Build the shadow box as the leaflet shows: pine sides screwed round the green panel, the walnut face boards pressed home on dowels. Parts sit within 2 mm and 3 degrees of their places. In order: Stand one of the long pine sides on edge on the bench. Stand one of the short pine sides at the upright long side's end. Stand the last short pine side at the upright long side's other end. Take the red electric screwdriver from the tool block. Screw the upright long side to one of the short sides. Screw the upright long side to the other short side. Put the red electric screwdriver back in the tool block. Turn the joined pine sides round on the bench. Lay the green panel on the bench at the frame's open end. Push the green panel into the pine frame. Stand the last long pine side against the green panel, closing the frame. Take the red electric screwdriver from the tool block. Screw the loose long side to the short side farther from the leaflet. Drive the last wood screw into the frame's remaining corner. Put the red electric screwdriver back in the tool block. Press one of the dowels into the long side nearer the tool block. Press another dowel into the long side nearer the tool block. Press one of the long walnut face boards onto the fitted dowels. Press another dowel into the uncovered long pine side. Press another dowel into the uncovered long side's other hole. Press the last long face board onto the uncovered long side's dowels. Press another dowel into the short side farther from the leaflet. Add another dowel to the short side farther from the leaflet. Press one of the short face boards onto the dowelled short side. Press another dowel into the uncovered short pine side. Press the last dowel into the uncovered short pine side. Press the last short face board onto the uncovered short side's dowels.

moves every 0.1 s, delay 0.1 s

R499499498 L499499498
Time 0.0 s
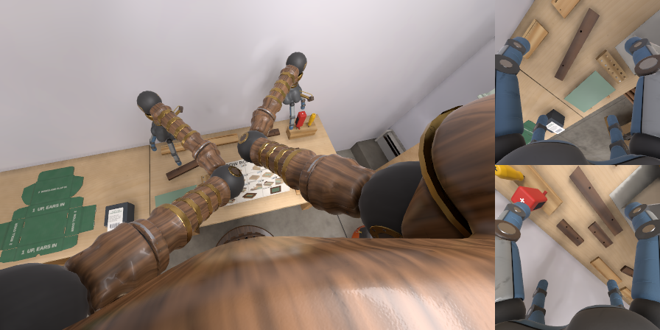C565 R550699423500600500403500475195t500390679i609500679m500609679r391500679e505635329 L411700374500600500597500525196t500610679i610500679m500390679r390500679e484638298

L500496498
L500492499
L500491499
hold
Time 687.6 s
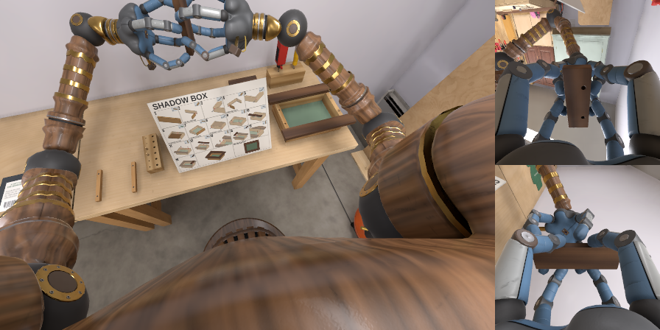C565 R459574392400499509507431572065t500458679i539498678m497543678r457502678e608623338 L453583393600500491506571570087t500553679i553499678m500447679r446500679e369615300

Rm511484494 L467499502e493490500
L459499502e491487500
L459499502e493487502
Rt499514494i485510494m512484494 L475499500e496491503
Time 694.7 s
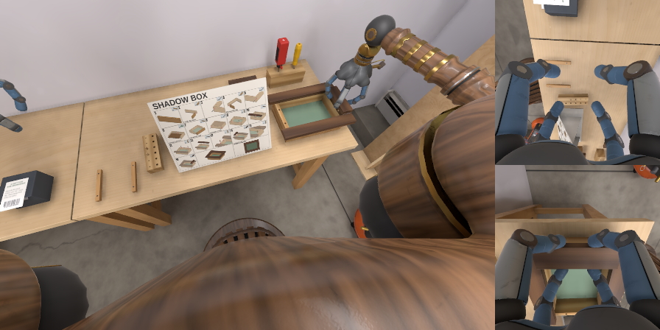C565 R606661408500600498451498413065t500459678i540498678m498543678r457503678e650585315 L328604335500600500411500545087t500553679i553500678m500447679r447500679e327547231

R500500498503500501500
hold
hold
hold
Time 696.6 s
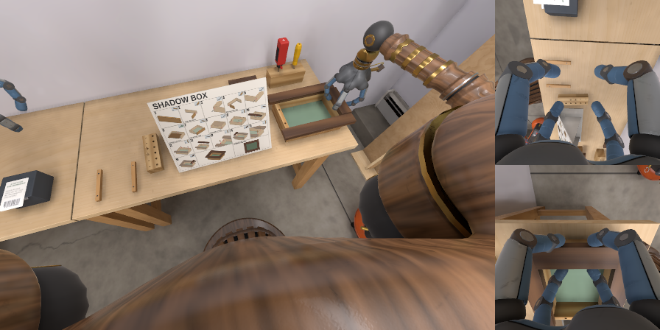C565 R606663408501600501450501413068t500456679i541496678m497544678r456503678e651587313 L328604335500600500411500545087t500553679i553500678m500447679r447500679e327547231

R499493498t500498499i503502500m501503500r498499500
R499489498t500492499i510502500m501508500r492498500
R498485498t500491500i512503500m502506500
R492486498m502504501r495498501
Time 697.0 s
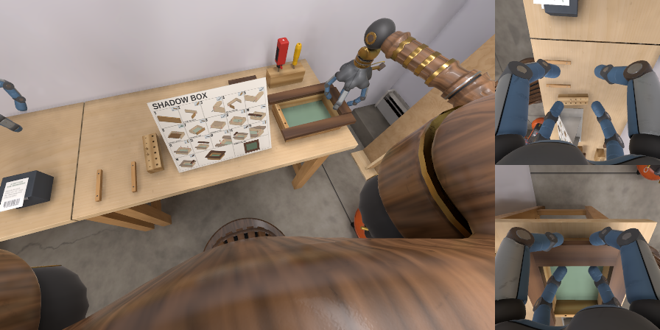C565 R605660407501600501451501413080t500450678i548498678m498550678r451502678e651585313 L328604335500600500411500545087t500553679i553500678m500447679r447500679e327547231

R486490496t500499501i503501501
R481495494i499500500e496495509
R479498494i498500500e496497508
R483500495
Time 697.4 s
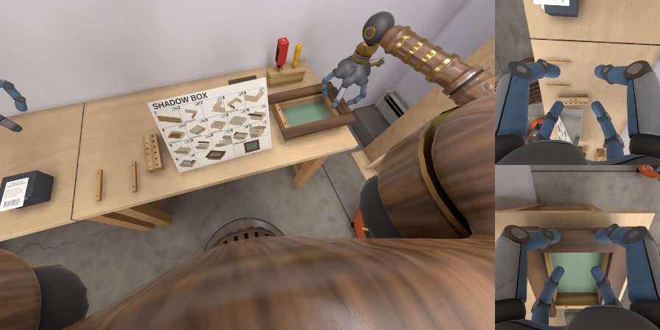C565 R599656406501600501451501413086t500447679i554500679m500553679r447500679e651584315 L328605335500600500411500545087t500553679i553500678m500447679r447500679e327547231

R488503495
R494505497
R499507499
R500509499
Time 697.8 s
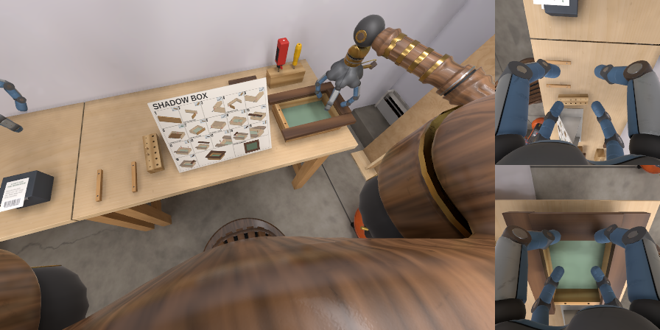C565 R594658405501600501451501413086t500447679i553500679m500553679r447500679e650585316 L328605335500600500411500545087t500553679i553500678m500447679r447500679e327547231

R499511499
R498515498
R497517498i500500501
R497519498
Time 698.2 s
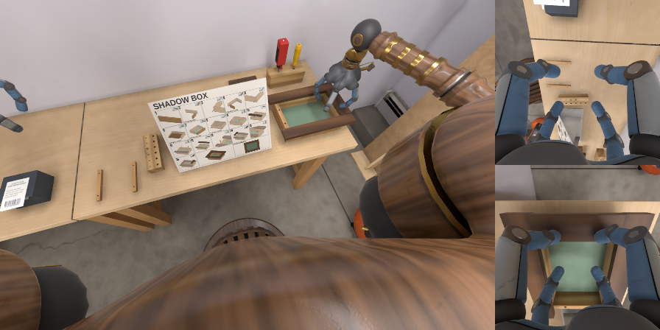C565 R594660405503600502451503413086t500447679i553500678m500553679r447500679e650586317 L328605336500600500411500545087t500553679i553500678m500447679r447500679e327548232

R496521498i499500502
R496521498
R496520498i501501502m500498499r502500499
R497520498t500505499i495501500m500492498r508500498
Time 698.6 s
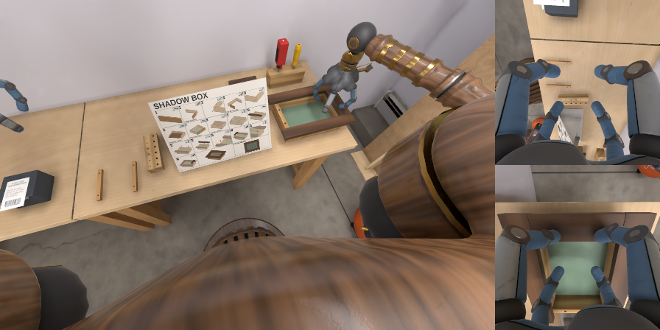C565 R594661406506600503450505413086t500447678i554499677m500553679r447500679e649587319 L328605336500600500411500545087t500553679i553500678m500447679r447500679e327548233

Rt500509498i488501498m500486496r514500496
Rt500513497i482500497m500483495r517500495
Rt500511498i484499498m500489497r511500497
Rt500506500i490498500m500499500r501500500
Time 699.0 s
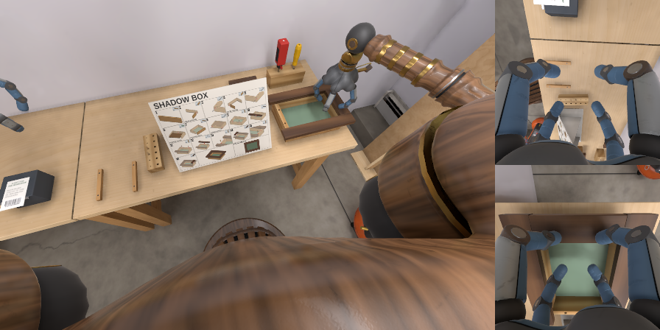C565 R594662406506600503451506413065t500453676i552502675m500537675r463500674e649587319 L328605336500600500411500545087t500553679i553500678m500447679r447500679e327548233

R496519497t500499502i495498502m500506503r493500503
R496521497t500497502i497498502m500509503r491500503
R496522497t500496502i499498502m500508502r492500502
R497523498t500496502i500499503m500506501r494500501
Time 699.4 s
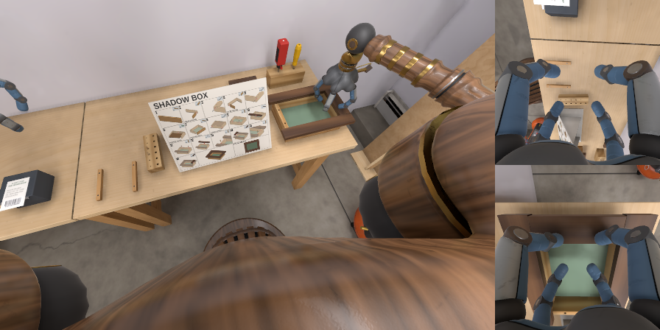C565 R594662406506600503450506413069t500454676i552501675m500542677r457500677e649587319 L328605336500600500411500545087t500553679i553500678m500447679r447500679e327548234

R497523498t500496502i501499503m500505501r495500501
Rt500495503
Rr497500501
Rt500496503i500500503m501500500r500499500
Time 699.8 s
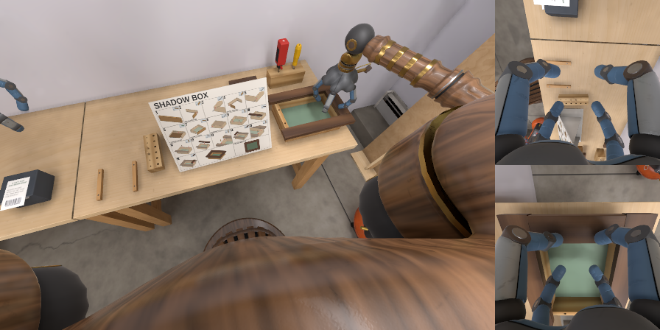C565 R594662406507600503450506414075t500453675i552500675m500548678r451500678e649587319 L328605336500600500411500545087t500553679i553500678m500447679r447500679e327548234

R497521498t500498502i498500503m500498499r503500499
R499513498m500497499
R500502499
R502493500t500498502m500499500
R503485499t500497502i499500502m500501501r499500501e503492498
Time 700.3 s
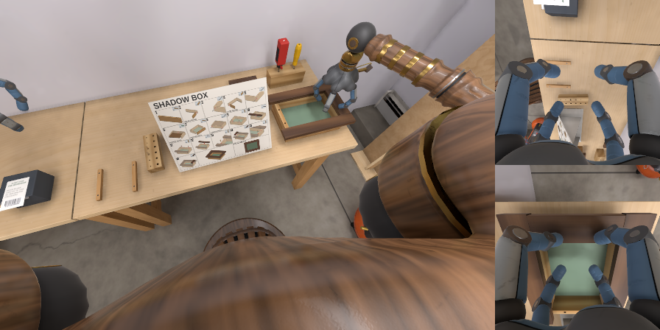C565 R594661405504600501451503413074t500452677i552500677m500545677r454500677e649587317 L328605336500600500411500545087t500553679i553500678m500447679r447500679e327547232

R503478498t500496502i502500502m500507502r493500502
R502477498t500497501i502500501
R501485498m500505501
hold
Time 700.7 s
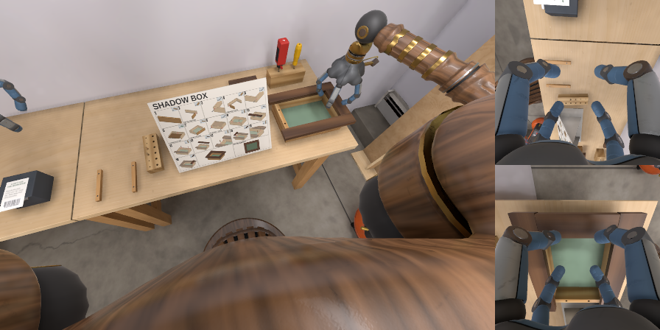C565 R595652405501600501451502413084t500448679i552500679m500551679r448500679e651582316 L328604335500600500411500545087t500553679i553500678m500447679r447500679e327547231

hold
R500498501 L501499499
R500496501
R501496500
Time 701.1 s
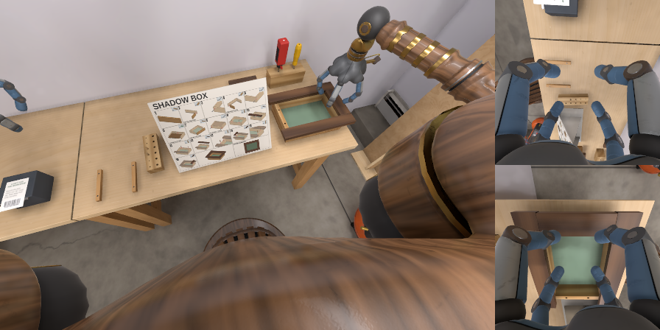C565 R594652405501600501451501413085t500448679i553500679m500552679r448500679e650582316 L328604335500600500411500545087t500553679i553500678m500447679r447500679e327547231

L500500499
R500500499
hold
hold
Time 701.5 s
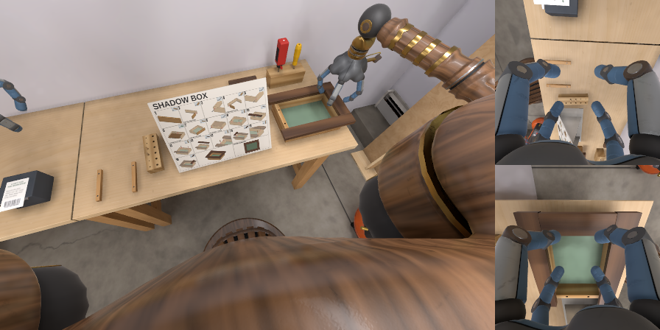C565 R594651405501600501451501413085t500448679i553500679m500552679r448500679e650582317 L328604335500600500411500545087t500553679i553500678m500447679r447500679e327547231

hold
R500507503
R498513508
R497514510
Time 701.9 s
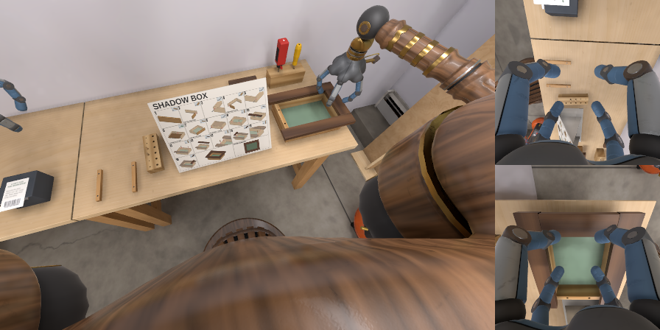C565 R594654407501600501451501413085t500448679i553500679m500552679r448500679e649583318 L328604335500600500411500545087t500553679i553500678m500447679r447500679e327547232

R498511508
R499509504
R500507500
R500507499
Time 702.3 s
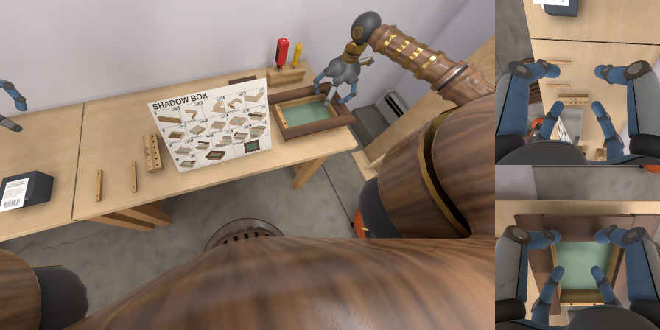C565 R593658409501600501451501413085t500447679i553500679m500552679r448500679e647586320 L328604335500600500411500545087t500553679i553500678m500447679r447500679e327547231

R500508499
R500507499
R499506499
R497510499
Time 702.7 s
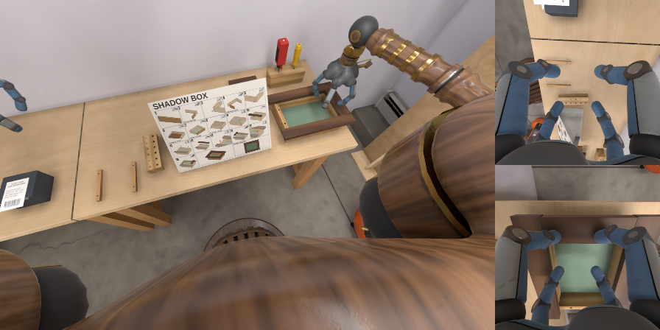C565 R593660410502600501451502413085t500448679i553500678m500552679r448500679e647587320 L328604335500600500411500545087t500553679i553500678m500447679r447500679e327547232

R496514498
R496517498
R496519498i500500502
R496521498t500500501
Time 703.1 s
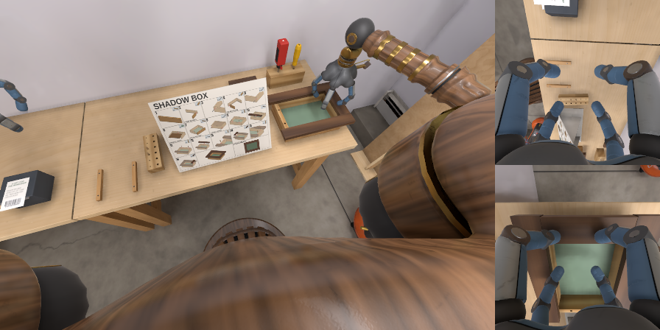C565 R593661411505600503450505413085t500447678i553500677m500552679r448500679e647587322 L328605336500600500411500545087t500553679i553500678m500447679r447500679e327548233

R496521498e498510499
R496521498i499501503
Ri499501504
hold
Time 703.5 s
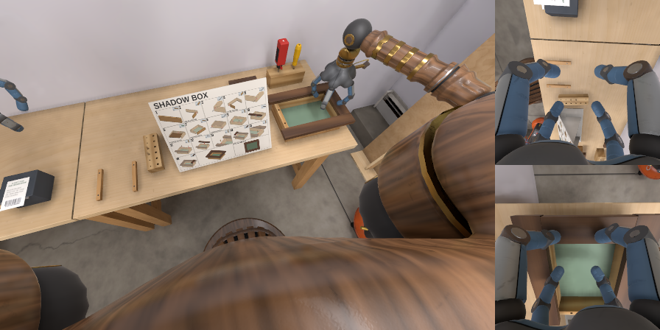C565 R593661411507600503450506414085t500447678i554500677m500552679r448500679e647586323 L328605336500600500411500545087t500553679i553500678m500447679r447500679e327548234

hold
R497522498t500500502i499501504
hold
R497523497
R497524497i499500504
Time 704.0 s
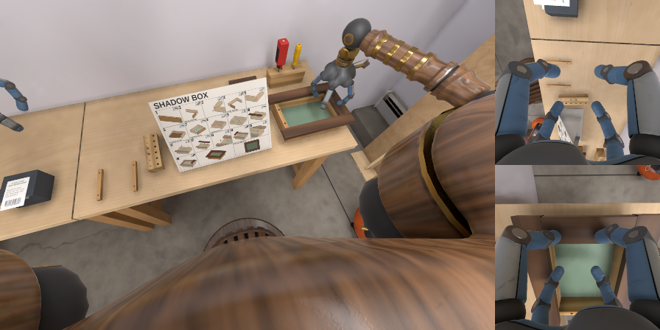C565 R593661411507600502450506414084t500448679i553500678m500552679r448500679e647586324 L328605336500600500411500545087t500553679i553500678m500447679r447500679e327548234

hold
Rt500499501
R497525498i499501504
hold
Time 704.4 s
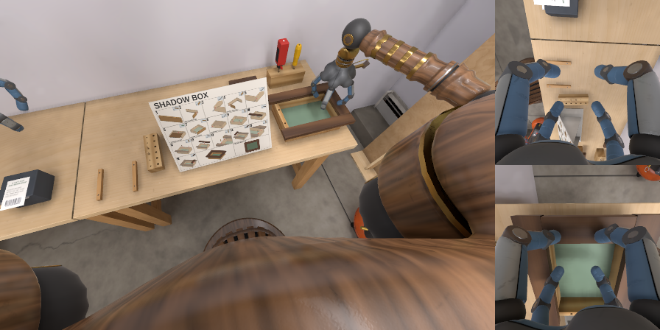C565 R593661411508600502450506414085t500448679i553500678m500552679r448500679e647586324 L328605337500600500411500545087t500553679i553500678m500447679r447500679e327548234

hold
R498516498
R499506498
R502497499t500499501
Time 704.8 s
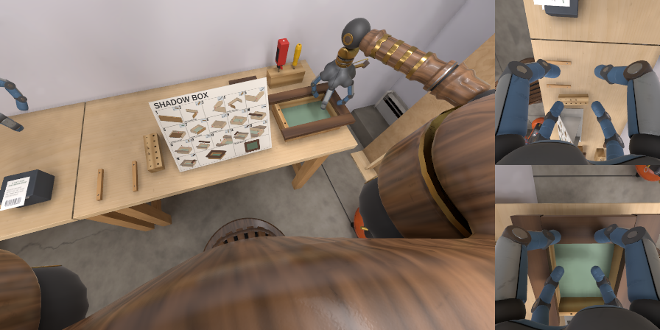C565 R593661411507600501450505413085t500447679i553500680m500552679r448500679e646585324 L328605336500600500411500545087t500553679i553500678m500447679r447500679e327547234

R504489499
R504481498t500500499
R502478497t500501499i500500498
R500483498i500499497
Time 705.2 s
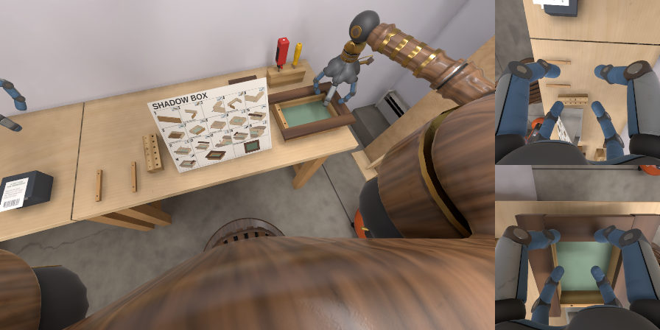C565 R593656409502600500451501413086t500446680i553501682m500552679r448500679e647584320 L328604335500600500411500545087t500553679i553500678m500447679r447500679e327547231

R499489499
R500495500
Re498497504
hold
